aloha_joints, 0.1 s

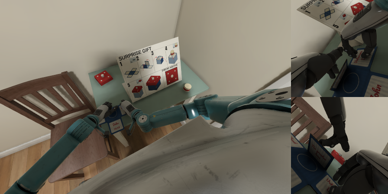R joints 30 29 -81 97 -42 -59 95, 446 -65 22, 50 9 -86, 85 16 51, 12, tips 15 34 124, 21 61 125, 4 61 125. L joints 30 29 -63 105 9 -51 35, 431 39 45, 16 -8 -98, -81 57 -17, 0, tips 64 -96 80, 23 -79 104, 6 -82 111. Torso joints 364. Base. Camera 108 -34 627, 48 -26 -84, -48 -88 0
[0.523, 0.501, -1.099, 1.829, 0.156, -0.884, 0.617, 0.00, 0.064, -0.096, 0.080, 0.023, -0.079, 0.104, 0.006, -0.082, 0.111, 0.519, 0.499, -1.413, 1.697, -0.742, -1.024, 1.650, 0.13, 0.015, 0.034, 0.124, 0.021, 0.061, 0.125, 0.004, 0.061, 0.125, 0.364, 0.000, 0.000, 0.000]

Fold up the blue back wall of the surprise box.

[0.477, 0.495, -1.100, 1.784, 0.100, -0.829, 0.634, 0.00, 0.064, -0.095, 0.080, 0.023, -0.082, 0.105, 0.005, -0.084, 0.111, 0.513, 0.487, -1.418, 1.661, -0.753, -1.011, 1.668, 0.36, 0.018, 0.011, 0.127, 0.021, 0.061, 0.125, 0.004, 0.061, 0.125, 0.363, 0.000, 0.000, 0.000]
